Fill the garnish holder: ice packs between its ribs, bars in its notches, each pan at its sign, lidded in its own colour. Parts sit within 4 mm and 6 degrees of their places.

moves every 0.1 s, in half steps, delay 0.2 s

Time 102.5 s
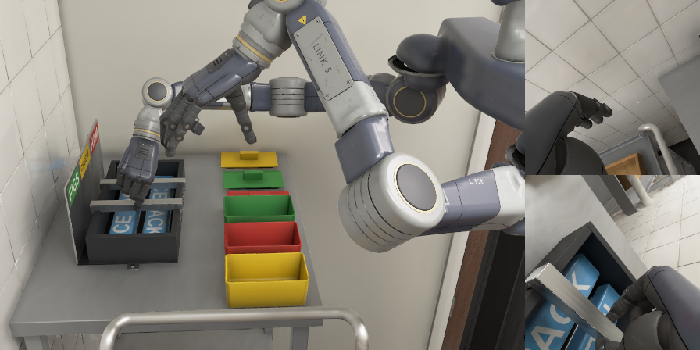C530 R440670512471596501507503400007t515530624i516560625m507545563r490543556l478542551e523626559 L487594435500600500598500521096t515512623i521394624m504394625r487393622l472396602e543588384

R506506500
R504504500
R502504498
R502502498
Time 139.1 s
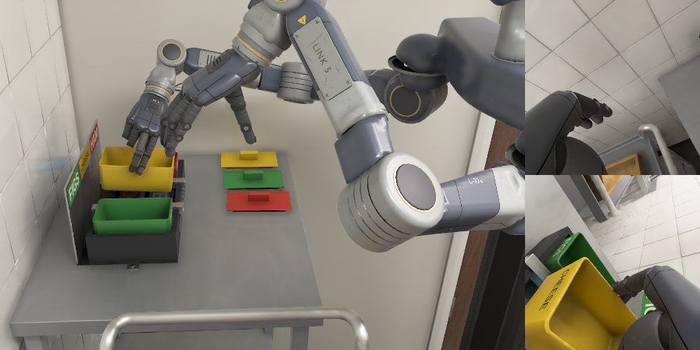C530 R439652527460591490508492401086t515496625i523600626m507596626r490543556l478542551e529621569 L487594435500600500598500521096t515512623i521394624m504394625r487393622l472396602e543588384

R504504498502502500500
hold
hold
hold
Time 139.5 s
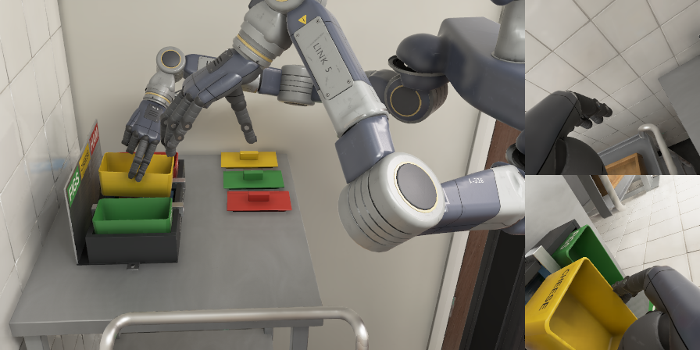C530 R439655527460591491507493400086t515496625i523600626m507596626r490543556l478542551e529622569 L488594435500600500598500520096t515512623i521394624m504394625r487393622l472396602e543588384

hold
R504496498
R506496496
hold
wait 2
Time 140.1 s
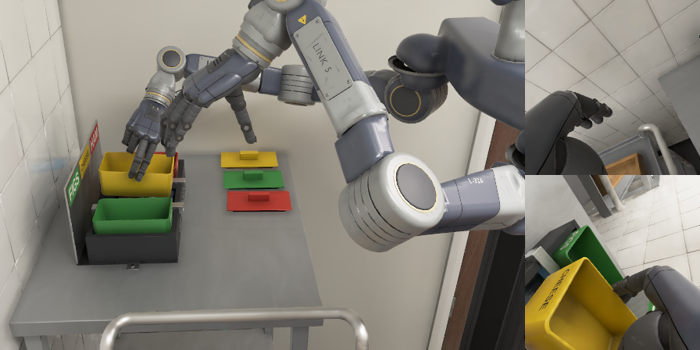C530 R439655527460591491507493400086t515496625i523600626m507596626r490543556l478542551e529622569 L487594435500600500598500521096t515512623i521394624m504394625r487393622l472396602e543588384

R502498498498498496500
R502500498496498494500
R502500498497498492500
R502502496497500492500
R502506496
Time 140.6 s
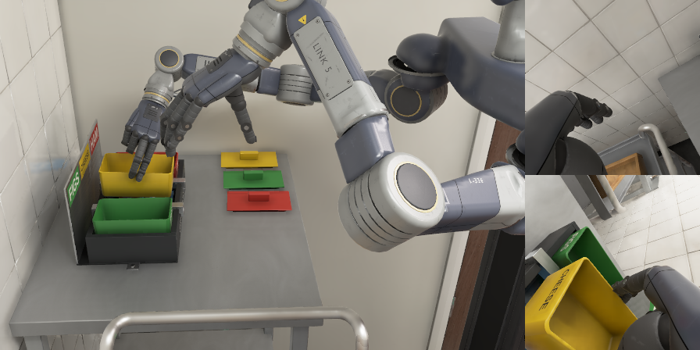C530 R439655527462592489507491401086t515496625i523600626m507596626r490543556l478542551e528622568 L487594435500600500598500521096t515512623i521394624m504394625r487393622l472396602e543588384

R502512498
R502520500
R504526498
R504528498
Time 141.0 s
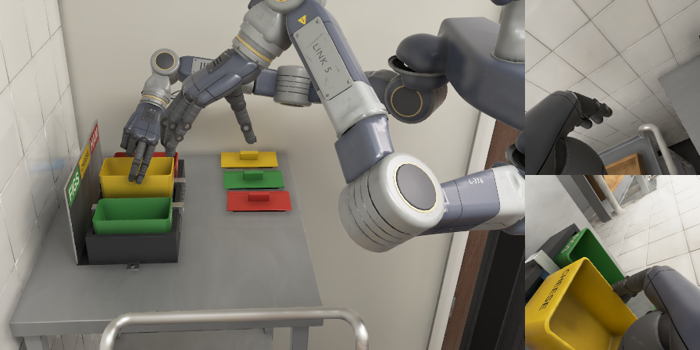C530 R439657527466593488507489401086t515496625i523600626m507596626r490543556l478542551e526622566 L487594435500600500598500521096t515512623i521394624m504394625r487393622l472396602e543588384

R504528498
R502524498
R502518498
R504512498
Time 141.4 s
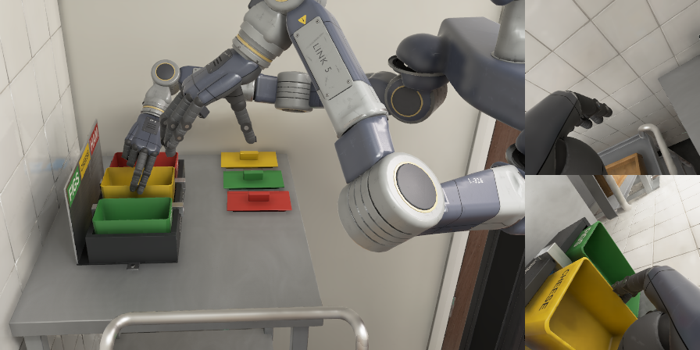C530 R439664527466593488507489401086t515496625i523600626m507596626r490543556l478542551e527626566 L487594435500600500598500521096t515512623i521394624m504394625r487393622l472396602e543588384

R504506498
hold
hold
Rt500507501i500498500m500496500
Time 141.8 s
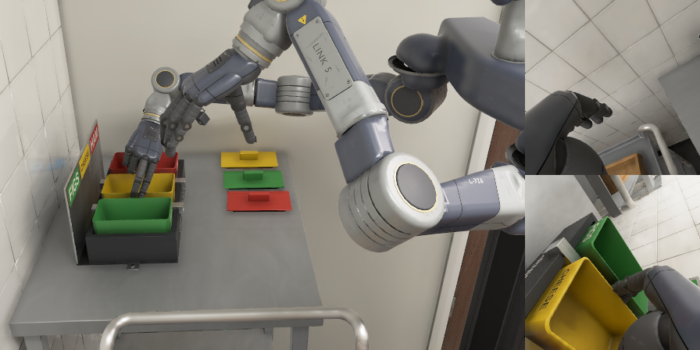C530 R439668527465593488507489401086t514496625i523600626m507596626r490543556l478542551e527627565 L487594435500600500598500521096t515512623i521394624m504394625r487393622l472396602e543588384

Rt501500500i500501500m500499500
Rt500499500m500501500
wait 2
R502496498
R502488498t500503501
R502476498
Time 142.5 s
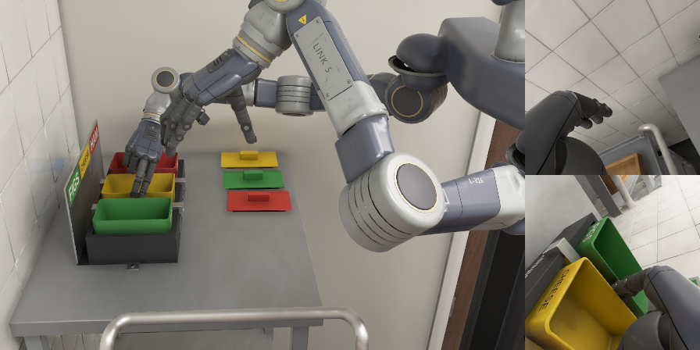C530 R439668527465593488507490401091t514493625i523601626m507597626r490543556l478542551e527627565 L487594435500600500598500521096t515512623i521394624m504394625r487393622l472396602e543588384

R504462498t500503501
R504454498t500501500i500499500e492474501
R504460498t500498500m500504500r500500503l500500502e490472501
R504472498t500497499i500502499r500499504l501498505
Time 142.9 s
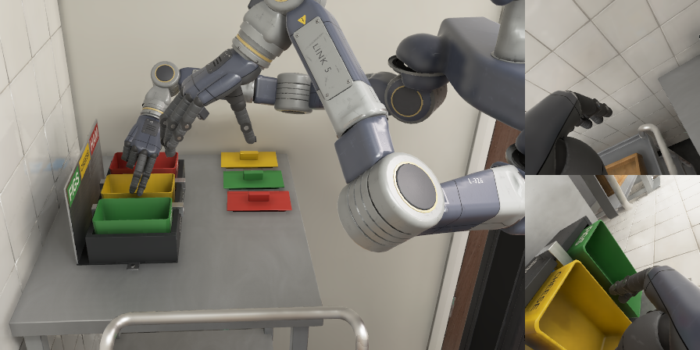C530 R439663527465593488507490401088t514496625i523600626m507597626r490543556l478542551e527625566 L487594435500600500598500521096t515512623i521394624m504394625r487393622l472396602e543588384

R502486498t500497499r500498507l501496505
Rr500499504l501498505
Rt500498500m500501500r500500503l500500503
R504498498r500500502l500500502
